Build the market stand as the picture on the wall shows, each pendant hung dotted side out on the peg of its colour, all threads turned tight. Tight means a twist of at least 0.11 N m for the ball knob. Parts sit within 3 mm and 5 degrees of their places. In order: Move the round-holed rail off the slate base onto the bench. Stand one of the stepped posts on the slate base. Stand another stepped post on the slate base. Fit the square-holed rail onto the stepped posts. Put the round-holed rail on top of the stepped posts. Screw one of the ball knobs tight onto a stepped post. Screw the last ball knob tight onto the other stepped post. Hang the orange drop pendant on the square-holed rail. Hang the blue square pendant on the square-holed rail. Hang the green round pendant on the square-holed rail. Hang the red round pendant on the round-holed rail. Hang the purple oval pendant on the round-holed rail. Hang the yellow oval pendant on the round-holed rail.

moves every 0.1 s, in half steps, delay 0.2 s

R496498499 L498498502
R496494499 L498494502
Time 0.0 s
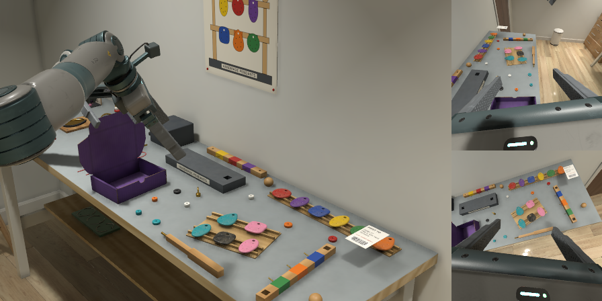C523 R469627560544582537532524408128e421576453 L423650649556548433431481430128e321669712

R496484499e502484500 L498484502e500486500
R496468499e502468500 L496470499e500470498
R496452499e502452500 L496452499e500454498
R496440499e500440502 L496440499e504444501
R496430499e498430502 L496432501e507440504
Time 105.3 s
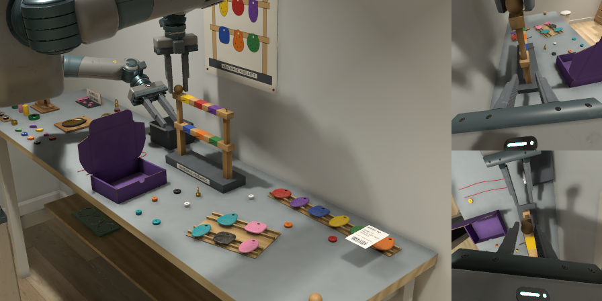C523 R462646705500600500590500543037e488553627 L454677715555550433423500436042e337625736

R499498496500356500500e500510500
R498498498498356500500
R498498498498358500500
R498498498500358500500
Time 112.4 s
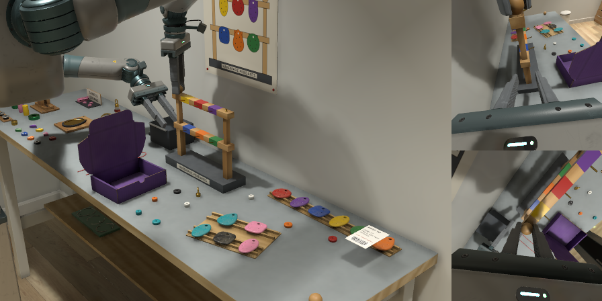C523 R462646705500600501467501406028e485544630 L454677715555550433423500436042e337625736

hold
hold
hold
R498498498500502500516
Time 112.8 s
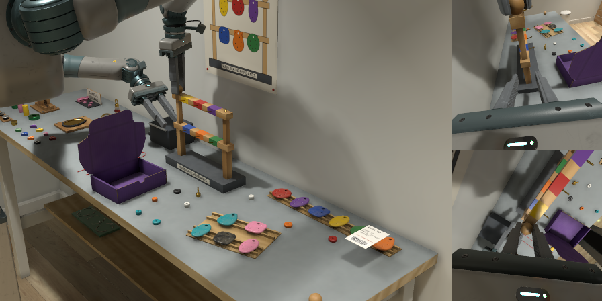C523 R462646705500600501459501409028e484544630 L454677715555550433423500436042e337625736

hold
hold
hold
R499496496
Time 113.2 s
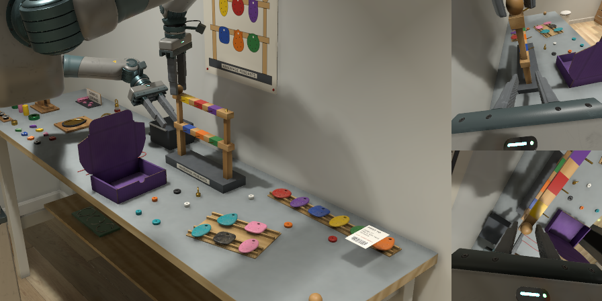C523 R462646705500600500458500409044e484544630 L454677715555550433423500436042e337625736

R499490496
R499480496
R502464492
R506450483
R514442462
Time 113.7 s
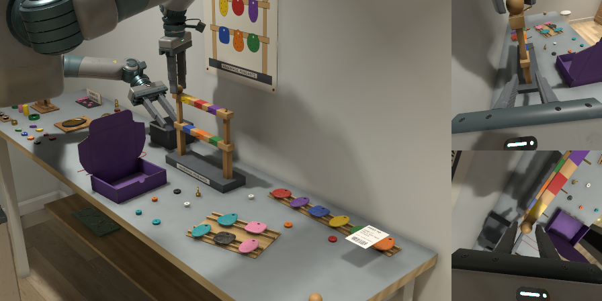C523 R462644705500600500458500409044e484543630 L454677715555550433423500436042e337625736

R524442438
R537458408
R549478382
R555500363
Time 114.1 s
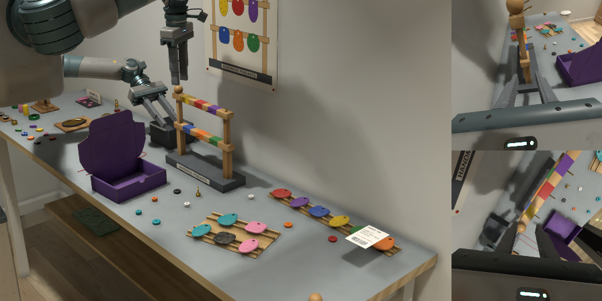C523 R465635699500600501458501409044e488536624 L454677715555550433423500436042e337625736

R559516355
R559526351
R557530351500502500500
R557532351e552498383
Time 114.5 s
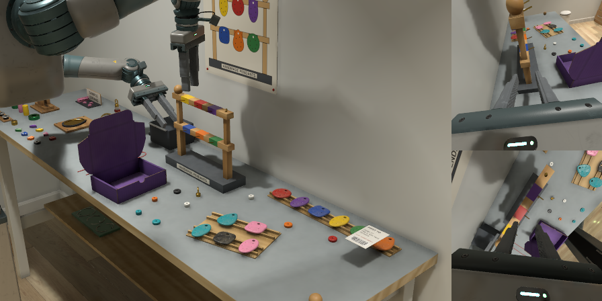C523 R475636677500600501458501409044e500529607 L454677715555550433423500436042e337625736

R559534351e547502379
R559534351
R559536351498502502500e548542357
R557538351e544560346
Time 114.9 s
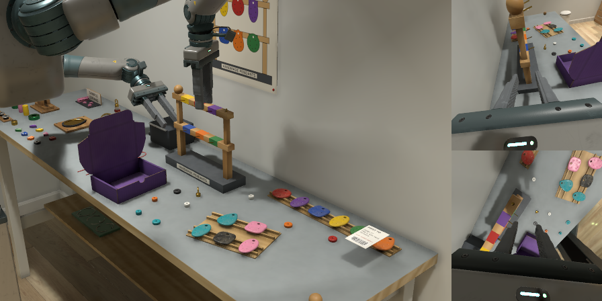C523 R485641652501600502457502410044e510528586 L454677715555550433423500436042e337625736

R559540351e536574336
R559538353e524582327
R559538353e508576332
R559538353e494568333
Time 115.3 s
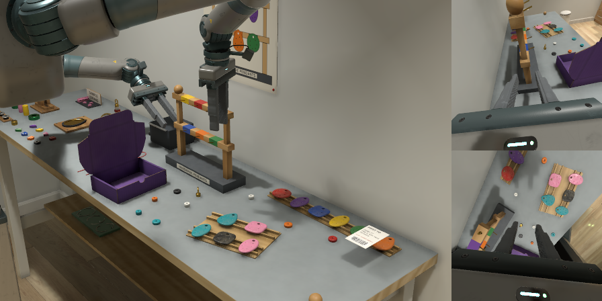C523 R496648627500600501457501410044e517536560 L454677715555550433423500436042e337625736

R559538353e479564334
R559540353498502500500e469552344
R559540353e457554349
R559540353e449548360
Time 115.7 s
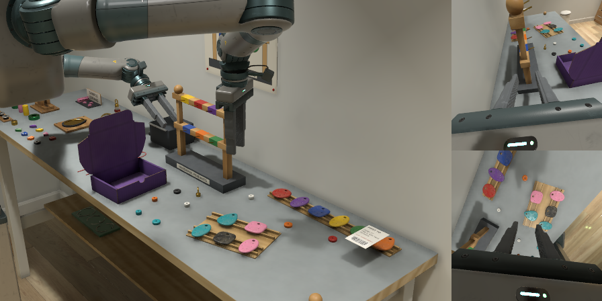C523 R506655603500600501457501410044e518548530 L454677715555550433423500436042e337625736

R559540355
R559538355
R559540355500502498503
R557542355
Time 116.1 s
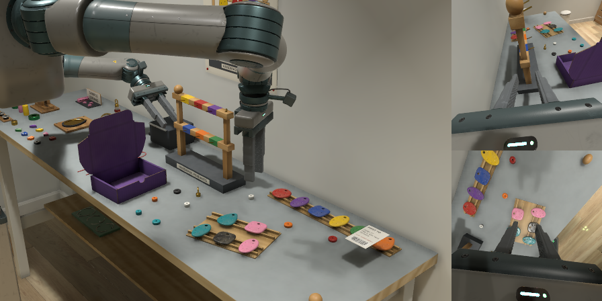C523 R517662578500600501456500410044e509557504 L455676715555550433423500436042e337625736

R559542355
R558542357498502500500
R558544357
R558548359
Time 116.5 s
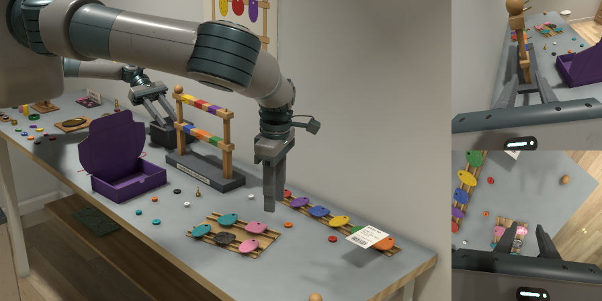C523 R527669554500600501455501411047e498561486 L454676715555550433423500436042e337625736

R555554361
R551560372
R545566387
R535568414
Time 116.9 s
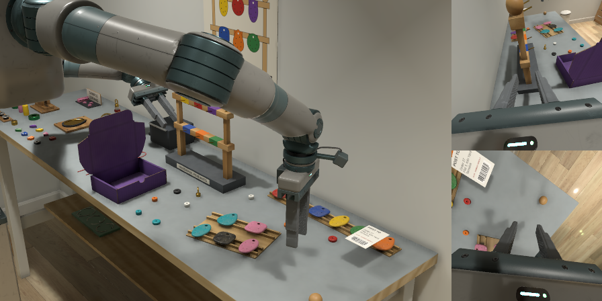C523 R538678530499600501455500411047e490564477 L455676715555550433423500436042e337625736

R526564438
R514554464
R506542483
R499528494
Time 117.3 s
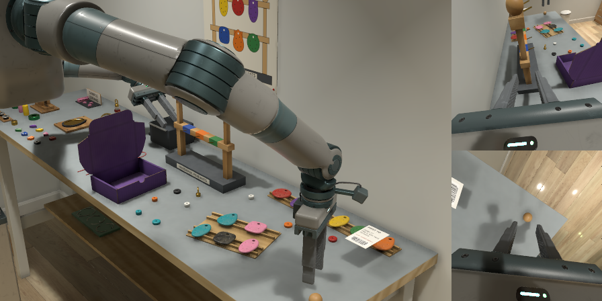C523 R544690515499600501455500411047e490567477 L455676715555550433423500436042e337625736

R498516500500502498500
R498506500
hold
hold
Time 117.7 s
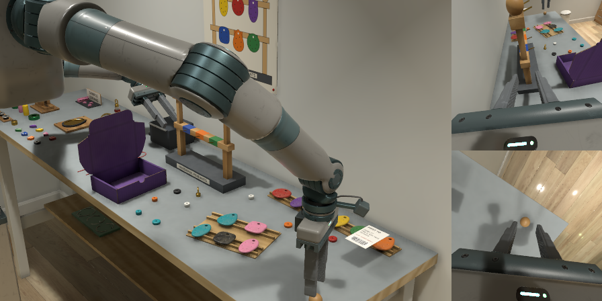C523 R544695514500600501454500411047e492569479 L455676715555550433423500436042e337625736

hold
R498498502
hold
R497498503
R497498505
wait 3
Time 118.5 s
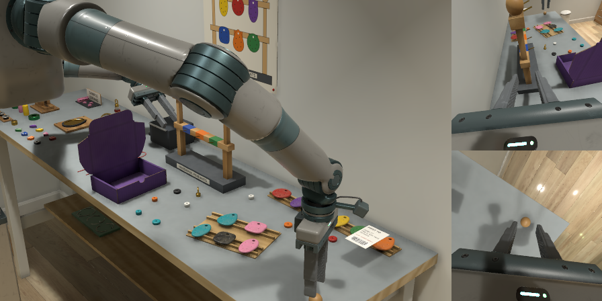C523 R544695514500600501454501411047e492569480 L455676715555550433423500436042e337625736

R498504500
R500512500498498500500
R502526500
R503536503
R502540502
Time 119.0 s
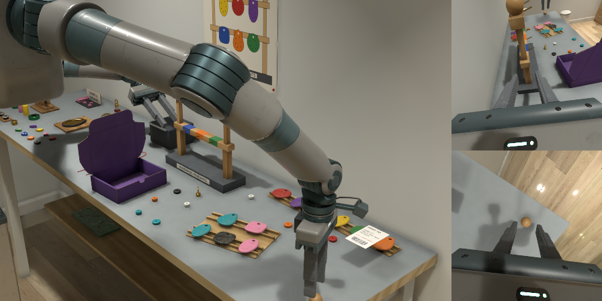C523 R544696515500600500454500411047e493570480 L455676715555550433423500436042e337625736

R500540500
R498530500e509522516
R498520498e502516509
hold
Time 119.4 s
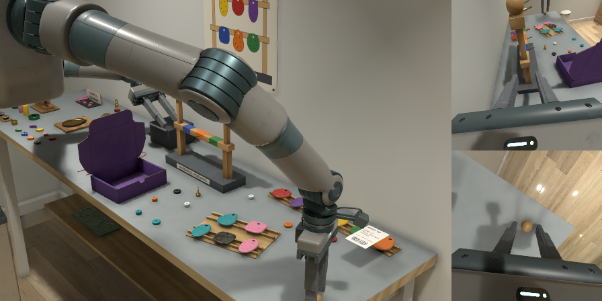C523 R545703515500600500455500411047e496573484 L455677715555550433423500436042e337625736

hold
R498498502
hold
R498498502500500500477
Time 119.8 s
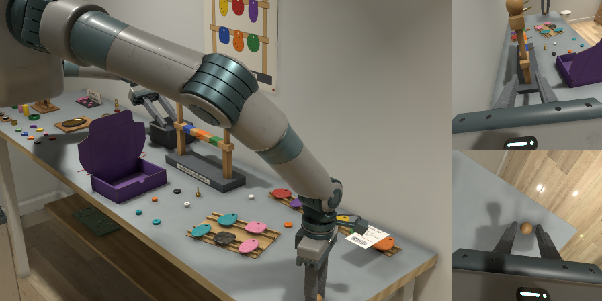C523 R545706515500600500455500411047e496575485 L455676715555550433423500436042e337625736

hold
hold
hold
hold
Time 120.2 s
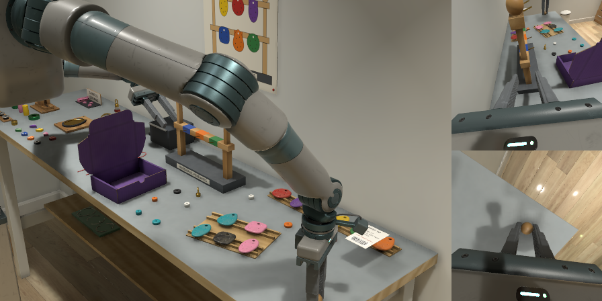C523 R545706515500600500455500411029e496575485 L455676715555550433423500436042e337625736

R498498500500500500493
hold
R498498500500500500504
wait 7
R498498498
hold
hold
hold
R496492501
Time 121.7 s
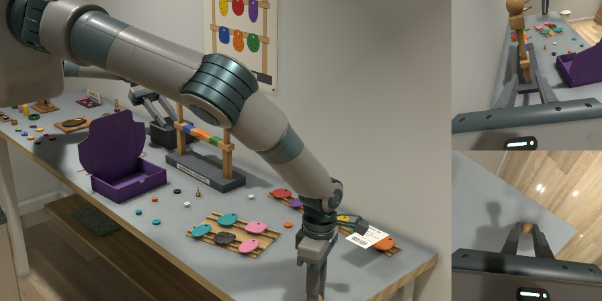C523 R545706515500600500455500411029e496575485 L455676715555550433423500436042e337625736

R496484501
R498468502
R498456502500498500500
R495444511500490500500
R491438521502480500500
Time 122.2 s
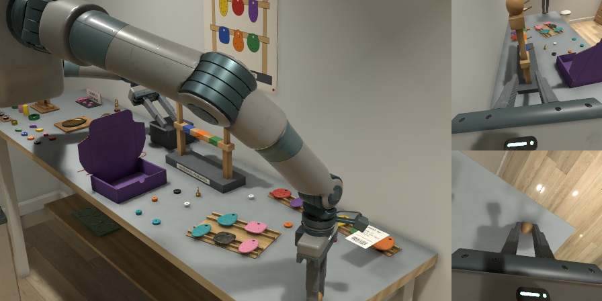C523 R545703515500600500455500411029e495574484 L455676715555550433423500436042e337625736

R486438538502464500500
R480444553504450501500
R477452569505436503500
R475458578505428503500
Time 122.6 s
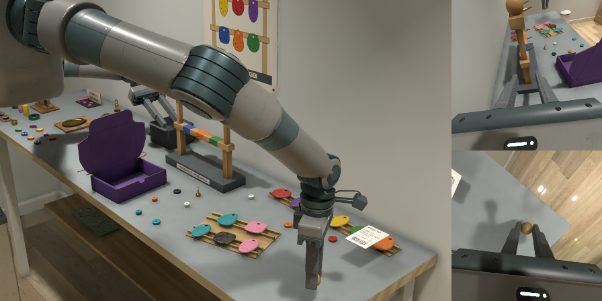C523 R544693519500600501467501405029e493570480 L455676715555550433423500436042e337625736

R471462584505424503500
R471464586506422501500
R471464586508420502500e522490523
R469464585505420503500
